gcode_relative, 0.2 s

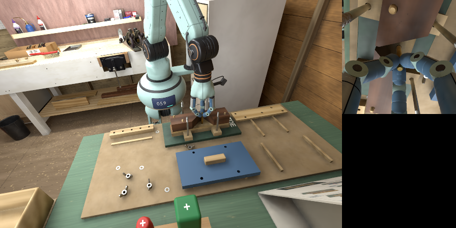R 407 142 109, 2 0 -100, 96 -28 2, 3, tips 0 -8 146, 8 5 147, -9 6 146. Base. Camera 918 -15 522, -79 4 -61, 14 98 -11

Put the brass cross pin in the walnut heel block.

G91 G1 X0.0 Y0.2 Z-4.6 A0.0 B0.0 C0.0 S0.0
